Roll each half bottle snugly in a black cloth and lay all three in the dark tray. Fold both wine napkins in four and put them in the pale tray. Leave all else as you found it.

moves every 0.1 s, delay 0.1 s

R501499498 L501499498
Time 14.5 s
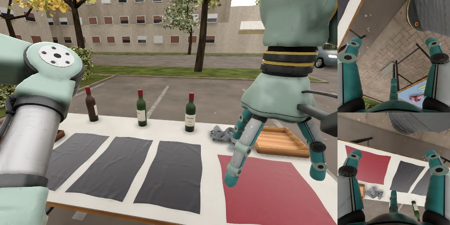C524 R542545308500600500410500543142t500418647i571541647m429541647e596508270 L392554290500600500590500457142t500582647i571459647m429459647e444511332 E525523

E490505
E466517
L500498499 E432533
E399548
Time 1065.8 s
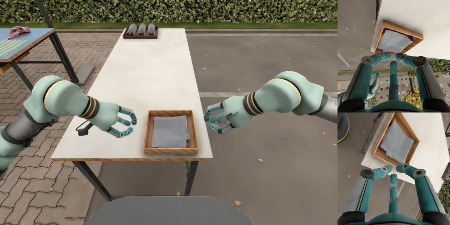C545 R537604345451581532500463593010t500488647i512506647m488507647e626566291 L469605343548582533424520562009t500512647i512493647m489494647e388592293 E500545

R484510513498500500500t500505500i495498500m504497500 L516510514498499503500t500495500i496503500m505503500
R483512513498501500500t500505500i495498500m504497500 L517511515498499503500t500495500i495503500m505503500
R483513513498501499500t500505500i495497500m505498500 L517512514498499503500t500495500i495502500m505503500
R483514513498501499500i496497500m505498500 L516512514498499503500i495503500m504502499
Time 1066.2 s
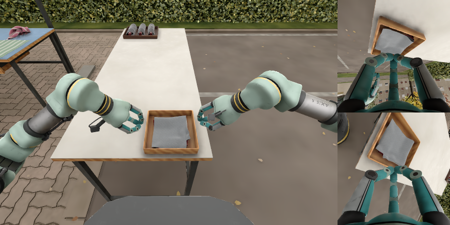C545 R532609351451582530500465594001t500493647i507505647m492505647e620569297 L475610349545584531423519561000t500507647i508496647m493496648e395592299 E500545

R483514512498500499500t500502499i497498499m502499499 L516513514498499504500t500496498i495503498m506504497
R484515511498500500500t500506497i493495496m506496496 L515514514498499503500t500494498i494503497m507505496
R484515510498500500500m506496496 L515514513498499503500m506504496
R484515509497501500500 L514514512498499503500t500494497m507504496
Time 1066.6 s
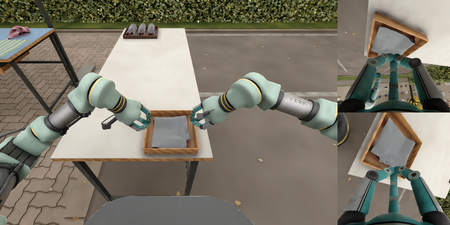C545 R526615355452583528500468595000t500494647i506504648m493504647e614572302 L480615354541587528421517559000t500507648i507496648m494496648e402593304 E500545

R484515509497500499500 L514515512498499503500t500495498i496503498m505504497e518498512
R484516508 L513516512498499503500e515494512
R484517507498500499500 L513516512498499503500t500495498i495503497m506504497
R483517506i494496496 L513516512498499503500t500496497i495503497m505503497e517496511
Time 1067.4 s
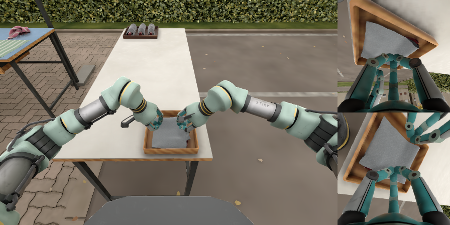C545 R514629361453585523500474597000t500494647i506504647m493504647e601579309 L490629364533591525419514557000t500507647i507496648m494496648e413591311 E500545

R490521503i494497497 L506521507498499502500e513503504
R494521502t500504498 L504520504e508501503
R497519501i495497497m505497497 L502518502e504502501
R499515500500500500500 L501515500m506504496
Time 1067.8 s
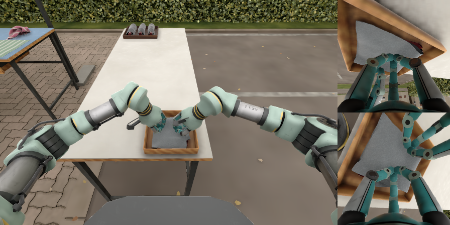C545 R511637362453586522500476597000t500494647i506505647m493504647e597583310 L492637366531592523418514556000t500507647i507496647m494496648e416592312 E500545

R500513499 L500512499
R499510499 L500509499
R499507499 L500507499i494503497
R500504499
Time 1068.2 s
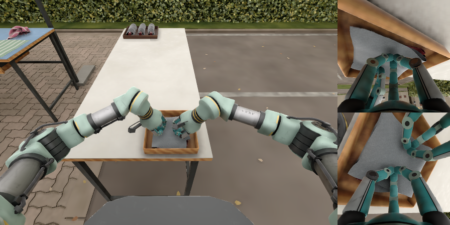C545 R511641363453586521500476597000t500494647i506505647m493504647e596586309 L492641366532592523418514556000t500507647i507496647m494496648e417594311 E500545

R500501499 Lt500496498m506503497
Ri495497497
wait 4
R500499499 L500500499
R500500499t500503498
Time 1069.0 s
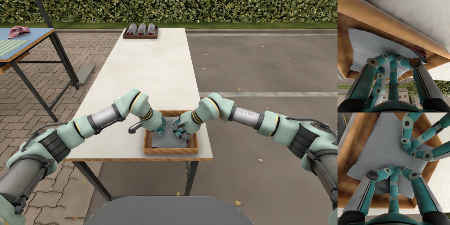C545 R511642363453586521500476597000t500494647i506505647m493504647e596586309 L492642366532592523418514556000t500507647i507496647m494495648e417594311 E500545

L500501499
Ri495498497
Ri495498497
Rm505498498
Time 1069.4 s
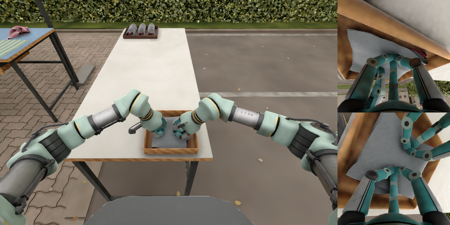C545 R511642363453586521500476597000t500493647i506505647m493504647e596586309 L492642366531592523418514556000t500506647i506496647m495496648e417595311 E500545

Lt500494497i493504496m509505495
Lt500491495i488507493m513508492
Lt500489494i487507492m515509491
Li487507492
Li487507492
Lt500489495
Li487508492m515509491
Rm505497497 Lt500495498i494503497m506504496
R500500499 Li495503497
Lm507505496
Lt500492496i490506495m511507494
Lt500489494i487508492m515509491
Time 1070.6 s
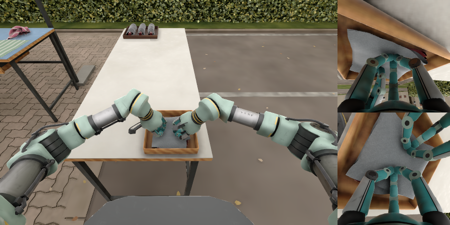C545 R511642363453586521500476597000t500493647i506505647m493504647e596586309 L492642366531592523418514556000t500506647i507496647m495496648e417595311 E500545

Lm515510491
Li487508492
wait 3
L499500499
R500500499
hold
L500499499
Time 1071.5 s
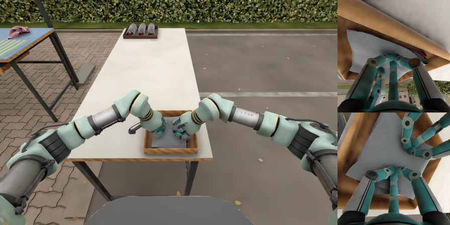C545 R511643363453586521500476597000t500493647i506505647m493504647e596586309 L492643366532592523418514556000t500506647i507496647m495496648e417595311 E500545

Rt500507496i491495495m509495495
Rt500510495i488493493m512493493
Rt500510495i487492492
hold
Rt500510495
hold
Rm512493493
Rt500511495i487491492
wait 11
R499500498
hold
hold
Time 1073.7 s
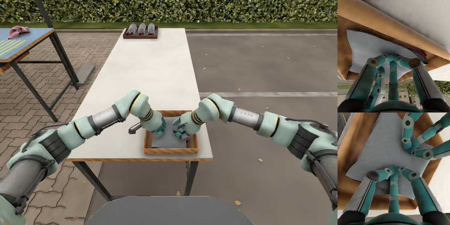C545 R511643363453586521500476597000t500495647i506505647m494504647e596587309 L492643366532592523418514556000t500506647i507496647m495496648e417595311 E500545

R500499499
hold
hold
hold
hold
hold
R500499499
R500500499
hold
hold
Ri487491492
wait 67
R500499500 L500499500
R500499501 L500499501
R500499503
